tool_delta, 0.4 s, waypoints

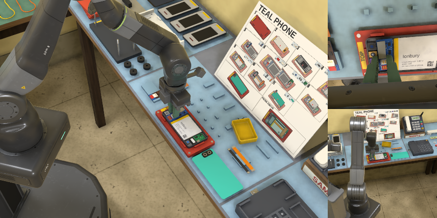R 34 1053 891, 0 100 1, 52 1 -86, 14. Base. Camera 1087, 0 76 65, 100 0 0

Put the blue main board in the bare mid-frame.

R499502501500491500498 B500500500
